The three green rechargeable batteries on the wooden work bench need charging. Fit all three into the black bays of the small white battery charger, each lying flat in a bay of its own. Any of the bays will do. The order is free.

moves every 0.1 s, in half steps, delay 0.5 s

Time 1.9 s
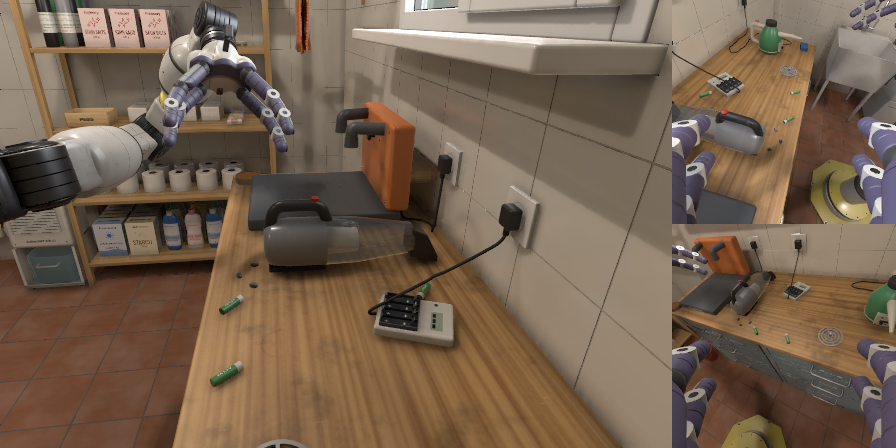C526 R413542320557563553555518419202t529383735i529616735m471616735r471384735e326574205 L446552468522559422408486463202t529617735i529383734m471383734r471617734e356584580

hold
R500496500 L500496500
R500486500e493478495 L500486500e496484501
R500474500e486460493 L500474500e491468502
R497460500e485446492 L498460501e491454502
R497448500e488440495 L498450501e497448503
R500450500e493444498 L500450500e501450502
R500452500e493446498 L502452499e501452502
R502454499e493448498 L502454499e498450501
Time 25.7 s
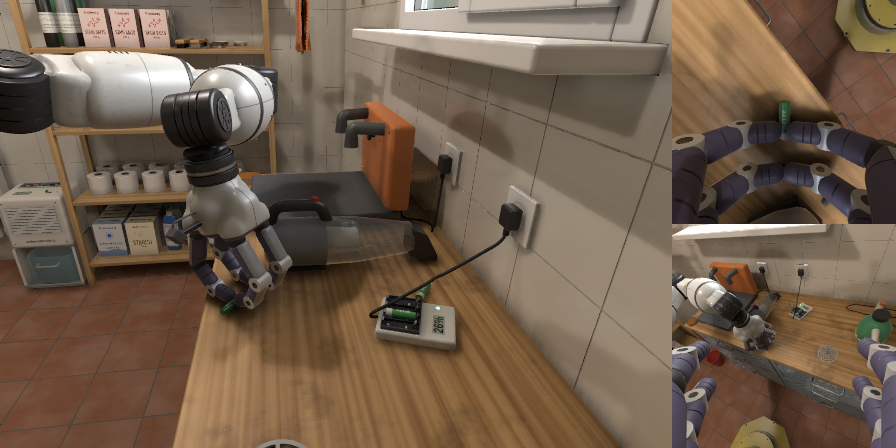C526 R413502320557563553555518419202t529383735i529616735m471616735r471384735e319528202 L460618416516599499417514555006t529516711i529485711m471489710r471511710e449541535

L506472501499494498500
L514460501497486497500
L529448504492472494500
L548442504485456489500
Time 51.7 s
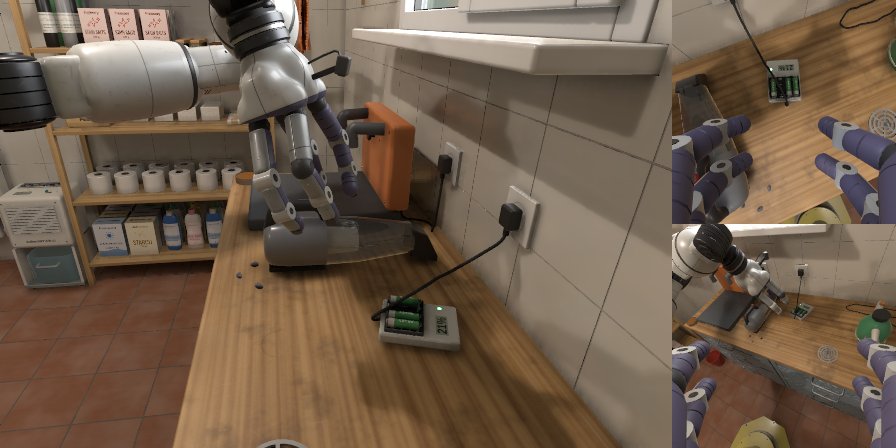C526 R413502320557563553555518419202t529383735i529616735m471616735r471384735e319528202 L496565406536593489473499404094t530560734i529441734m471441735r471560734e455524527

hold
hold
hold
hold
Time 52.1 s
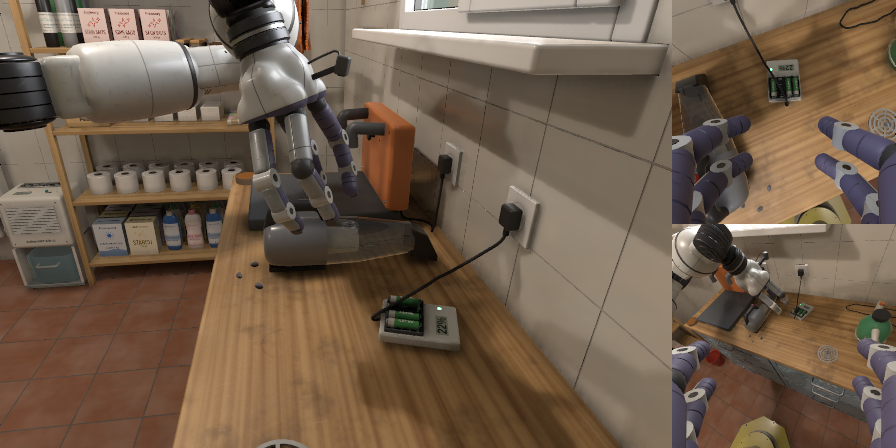C526 R413502320557563553555518419202t529383735i529616735m471616735r471384735e319528202 L496565406536593489473499404094t530560734i529441734m471441735r471560734e455524527

hold
hold
hold
hold
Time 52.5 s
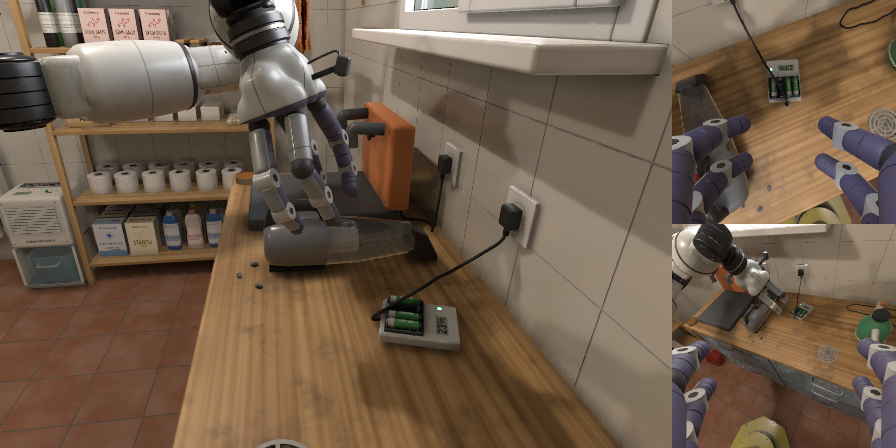C526 R413502320557563553555518419202t529383735i529616735m471616735r471384735e319528202 L496565406536593489473499404094t530560734i529441734m471441735r471560734e455524527

hold
hold
hold
hold
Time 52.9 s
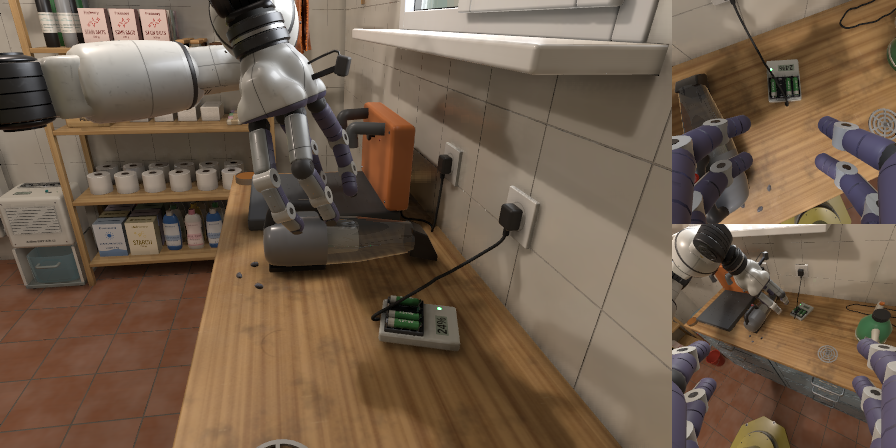C526 R413502320557563553555518419202t529383735i529616735m471616735r471384735e319528202 L496565406536593489473499404094t530560734i529441734m471441735r471560734e455524527

done
